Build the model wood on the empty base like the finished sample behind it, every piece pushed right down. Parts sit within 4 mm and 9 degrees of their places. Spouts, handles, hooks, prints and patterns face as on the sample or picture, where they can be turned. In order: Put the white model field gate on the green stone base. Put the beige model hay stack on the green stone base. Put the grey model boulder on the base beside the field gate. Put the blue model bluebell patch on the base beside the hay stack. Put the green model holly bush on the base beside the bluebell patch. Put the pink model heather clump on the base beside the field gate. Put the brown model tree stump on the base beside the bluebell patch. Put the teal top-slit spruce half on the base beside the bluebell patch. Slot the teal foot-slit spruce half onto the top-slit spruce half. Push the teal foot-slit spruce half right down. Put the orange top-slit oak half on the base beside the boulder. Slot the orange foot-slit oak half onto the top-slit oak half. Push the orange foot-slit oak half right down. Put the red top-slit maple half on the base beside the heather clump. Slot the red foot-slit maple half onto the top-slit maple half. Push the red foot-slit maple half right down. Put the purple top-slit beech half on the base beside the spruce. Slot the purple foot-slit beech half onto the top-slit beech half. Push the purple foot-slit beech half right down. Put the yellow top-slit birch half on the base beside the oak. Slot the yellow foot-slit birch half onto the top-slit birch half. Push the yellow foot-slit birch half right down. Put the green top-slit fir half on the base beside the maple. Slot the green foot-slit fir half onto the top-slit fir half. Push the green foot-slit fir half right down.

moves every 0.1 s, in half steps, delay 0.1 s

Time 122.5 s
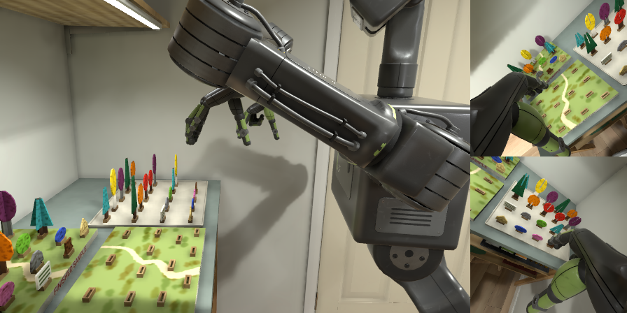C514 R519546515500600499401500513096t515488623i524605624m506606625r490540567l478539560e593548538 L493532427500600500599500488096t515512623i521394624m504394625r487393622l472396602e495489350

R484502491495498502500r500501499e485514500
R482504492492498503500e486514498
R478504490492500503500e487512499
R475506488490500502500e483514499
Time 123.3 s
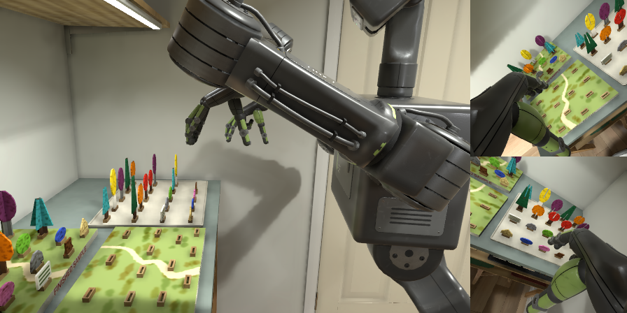C514 R509549510496599487401498511096t515488623i524605624m506606625r490540566l478539560e585553538 L493532427500600500599500488096t515512623i521394624m504394625r487393622l472396602e495489350

R461506475489496504500e470514497
R458506472489496504500e466514498
R455506468489496504500e461510498
R453504468489496504500e461510498
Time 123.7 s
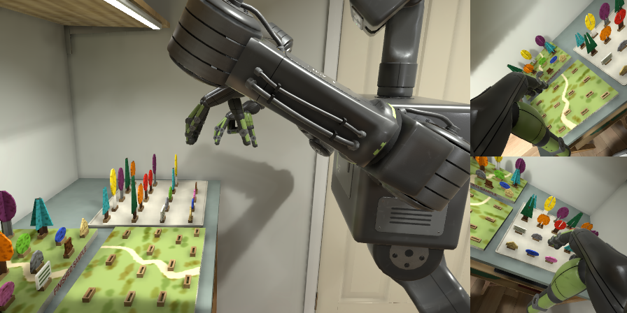C514 R500551505495598479400496508096t515488623i524605624m506606625r490540566l478539560e578554538 L493532427500600500599500488096t515512623i521394624m504394625r487393622l472396602e495489350

R452504465491494505500e460508495
R451504462491494505500e459504494
R451504458494494504500
R451504458495494502500e455494497
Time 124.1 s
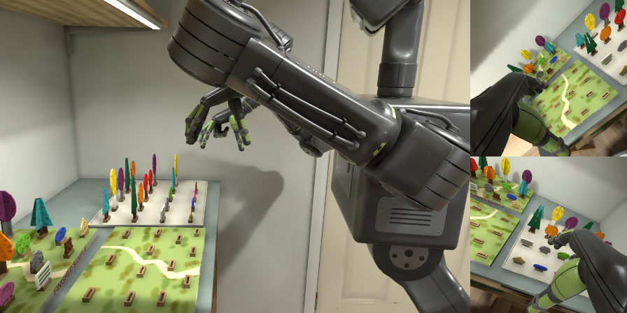C514 R489552498493596472400494505096t515488623i524605624m506606625r490540566l478539560e568554537 L493532427500600500599500488096t515512623i521394624m504394625r487393622l472396602e495489350

R452502456497494503500e455490497
R454502457498494504500e458486496
R456502456501494503500e460482497
R457504458501494503500e459478494
